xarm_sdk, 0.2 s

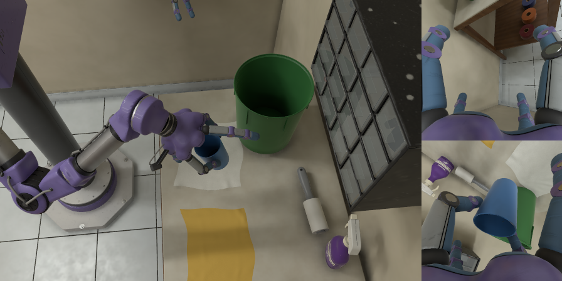R 673 -401 268, 63 0 -78, 11 99 9, 60, tips 0 -38 179, 132 0 168, 0 42 179, -131 0 168. L 684 346 99, 42 -70 -58, -84 -54 5, 195, tips 0 110 179, 110 0 179, 0 -110 179, -110 0 179. Camera 627 -897 1214, 3 48 -87, 100 -9 -1
right.set_servo_cartesian([672.6, -401.1, 268.3, 173.8, 38.4, 169.8])
right.set_gripper_position(263)
right.move_thumb(0.0, -37.8, 178.6)
right.move_index(132.0, 0.0, 167.7)
right.move_middle(0.0, 42.2, 178.6)
right.move_ring(-131.0, 0.0, 168.2)
left.set_servo_cartesian([683.9, 345.9, 98.9, 175.2, -54.7, -53.4])
left.set_gripper_position(850)
left.move_thumb(0.0, 109.8, 178.8)
left.move_index(109.9, 0.0, 178.8)
left.move_middle(0.0, -109.9, 178.8)
left.move_ring(-109.9, 0.0, 178.8)

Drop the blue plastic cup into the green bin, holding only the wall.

right.set_servo_cartesian([696.9, -375.8, 311.7, 176.6, 41.3, 174.7])
right.set_gripper_position(199)
right.move_thumb(0.0, -35.3, 177.4)
right.move_index(132.2, 0.0, 167.5)
right.move_middle(-0.1, 37.9, 177.0)
right.move_ring(-131.1, 0.0, 168.1)
left.set_servo_cartesian([683.9, 346.2, 98.8, 175.2, -54.8, -53.4])
